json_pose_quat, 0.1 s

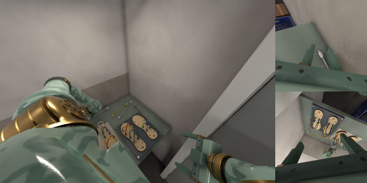R 310 37 306, 18 63 -76, -83 -32 -46, 100. L 78 700 63, -52 51 -69, 66 75 4, 35. Base. Head 46 39. Camera 90 62 707, 54 56 -63, 72 -70 0
{"right": {"position": [0.310, 0.037, 0.306], "rotation": [0.335, -0.808, 0.477, 0.088], "gripper": 0.100}, "left": {"position": [0.078, 0.700, 0.063], "rotation": [0.363, -0.318, -0.861, -0.160], "gripper": 0.035}, "base": [0.000, 0.000, 0.000], "head": [0.799, 0.682]}

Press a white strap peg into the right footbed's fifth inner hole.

{"left": {"position": [0.074, 0.702, 0.050], "rotation": [0.372, -0.328, -0.856, -0.148]}}
